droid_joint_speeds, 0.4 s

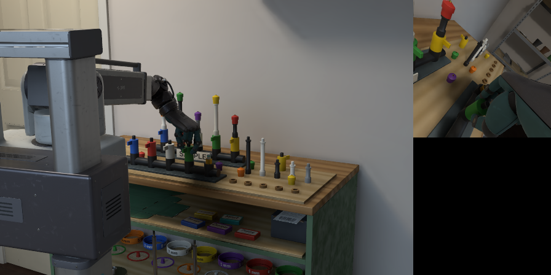R joints 0 82 37 -37 -86 100, 565 -114 937, 2 0 -100, -11 -99 0, 22, tips 16 28 122, 23 64 123, 6 64 122, -8 28 64, -17 31 56. Torso joints 712. Base. Camera -1056 -755 1384, 92 33 -23, 33 -94 -1

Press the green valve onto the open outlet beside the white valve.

[0.00, 0.00, 0.002, 0.00, 0.00, 0.00, 0.93, -0.009, -0.038, 0.019, 0.005, 0.025, 0.009, 0.000, 0.011, 0.004, 0.000, 0.000, 0.000, 0.000, 0.000, 0.000, -0.001, 0.000, 0.000, 0.000]
